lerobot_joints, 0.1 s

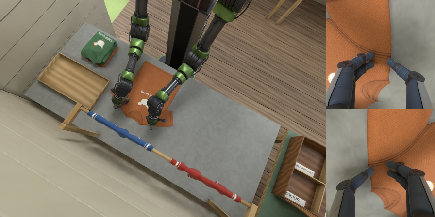R joints -16 19 71 -26 -57 -137, 627 -103 27, 0 0 -100, -95 32 0, 29, tips 0 -24 146, 12 22 146, -12 22 147. L joints -11 17 73 -22 -56 -144, 627 147 27, -1 0 -100, 95 30 -1, 27, tips 0 23 145, 12 -22 147, -12 -22 147. Torso joints 716. Base. Camera 781 250 1157, -23 -8 -97, -50 86 5
{"right_j1.pos": -16.3, "right_j2.pos": 18.5, "right_j3.pos": 70.8, "right_j4.pos": -25.7, "right_j5.pos": -57.3, "right_j6.pos": -137.4, "right_grip.pos": 23, "right_thumb_x.pos": 0.0, "right_thumb_y.pos": -23.5, "right_thumb_z.pos": 145.5, "right_index_x.pos": 11.5, "right_index_y.pos": 21.9, "right_index_z.pos": 146.2, "right_middle_x.pos": -11.5, "right_middle_y.pos": 22.3, "right_middle_z.pos": 146.8, "left_j1.pos": -11.3, "left_j2.pos": 17.1, "left_j3.pos": 72.8, "left_j4.pos": -22.2, "left_j5.pos": -56.0, "left_j6.pos": -144.2, "left_grip.pos": 22, "left_thumb_x.pos": 0.0, "left_thumb_y.pos": 22.9, "left_thumb_z.pos": 145.5, "left_index_x.pos": 11.5, "left_index_y.pos": -21.7, "left_index_z.pos": 147.1, "left_middle_x.pos": -11.5, "left_middle_y.pos": -21.6, "left_middle_z.pos": 146.9, "t1.pos": 715.6, "forward.pos": 0.0, "left.pos": 0.0, "turn_left.pos": 0.0}

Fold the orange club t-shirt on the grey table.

{"right_j1.pos": -16.3, "right_j2.pos": 18.7, "right_j3.pos": 70.3, "right_j4.pos": -25.6, "right_j5.pos": -57.1, "right_j6.pos": -137.4, "right_grip.pos": 22, "right_thumb_x.pos": 0.0, "right_thumb_y.pos": -23.1, "right_thumb_z.pos": 144.9, "right_index_x.pos": 11.5, "right_index_y.pos": 22.2, "right_index_z.pos": 146.3, "right_middle_x.pos": -11.5, "right_middle_y.pos": 22.1, "right_middle_z.pos": 146.1, "left_j1.pos": -11.4, "left_j2.pos": 17.1, "left_j3.pos": 72.3, "left_j4.pos": -22.4, "left_j5.pos": -55.5, "left_j6.pos": -143.9, "left_grip.pos": 22, "left_thumb_x.pos": 0.0, "left_thumb_y.pos": 23.1, "left_thumb_z.pos": 145.5, "left_index_x.pos": 11.5, "left_index_y.pos": -21.6, "left_index_z.pos": 147.2, "left_middle_x.pos": -11.5, "left_middle_y.pos": -21.5, "left_middle_z.pos": 147.0, "t1.pos": 715.6, "forward.pos": -0.1, "left.pos": -0.2, "turn_left.pos": 0.0}
